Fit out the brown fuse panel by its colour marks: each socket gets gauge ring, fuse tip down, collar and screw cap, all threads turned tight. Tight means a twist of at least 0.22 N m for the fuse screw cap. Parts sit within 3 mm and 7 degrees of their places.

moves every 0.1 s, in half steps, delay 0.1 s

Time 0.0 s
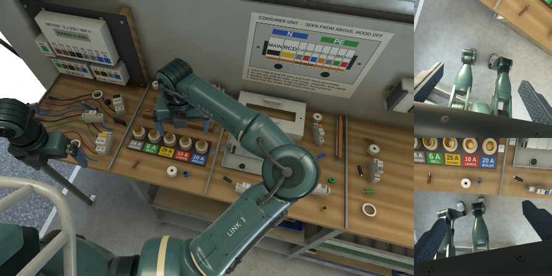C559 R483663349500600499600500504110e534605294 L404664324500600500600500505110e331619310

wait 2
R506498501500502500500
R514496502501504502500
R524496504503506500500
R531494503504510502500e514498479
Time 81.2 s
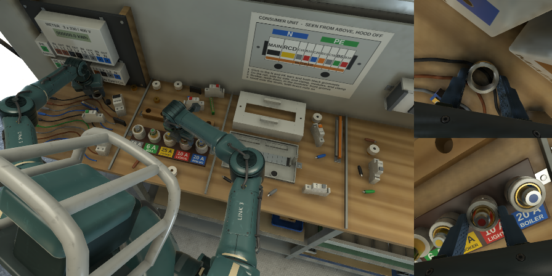C559 R477727378506599510587500451043e524657319 L378735442497598520599500514043e367656361

L500460500
L498430501
R500496500 L500412500
R500480500 L500400497
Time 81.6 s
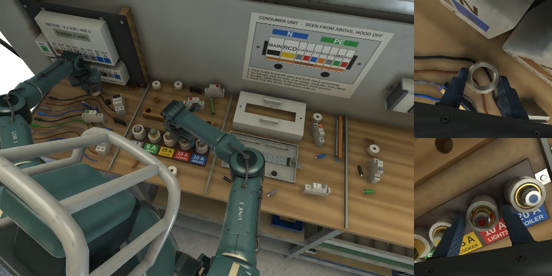C559 R477727379506599510587500451053e524656319 L378723442497598520599500514043e363651360

R500458500e504490502 L498402491e479460486
R500430500e511460501 L492420471e460466473
R499414498500500500495 L486444447e444476456
R499420498 L478472425
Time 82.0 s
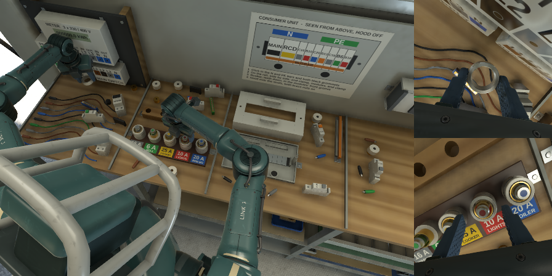C559 R477717379506599510587500451053e525653319 L377707438497598520599501514043e358645357

R499442498 L478490415499500498500
R502472499 L481502425
L486502447
L493500472
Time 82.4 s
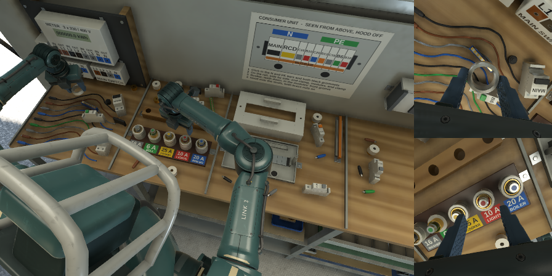C559 R477706378506599510587500451048e526645319 L373704422497598520599500514043e345645344

hold
hold
hold
L500502500 B499502495
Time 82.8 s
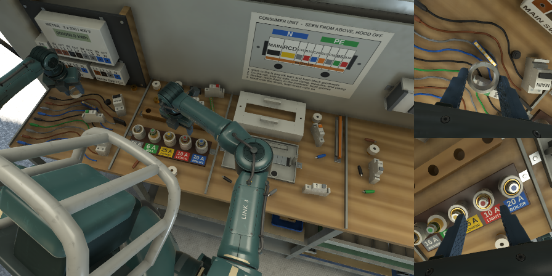C559 R477707378506599510587500450048e526645319 L372704420497598520599500514043e342646341

B498507481
B497513462
B496517448
B496519444
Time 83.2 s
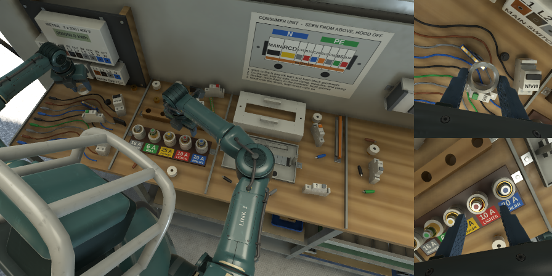C559 R482707377507599510583500444048e526645316 L380705426499598520600500506043e344646347

B496517450
B497512465
B498505484
hold
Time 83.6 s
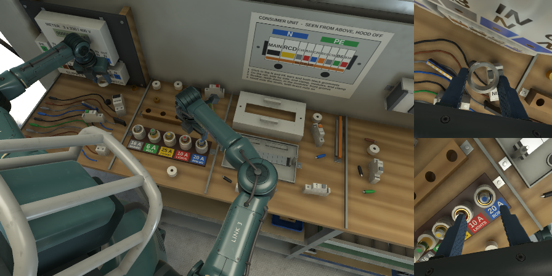C559 R491707373508599509575500434048e527645306 L396705435501598520600500494043e351646363

hold
hold
hold
hold
L514500486500504500500
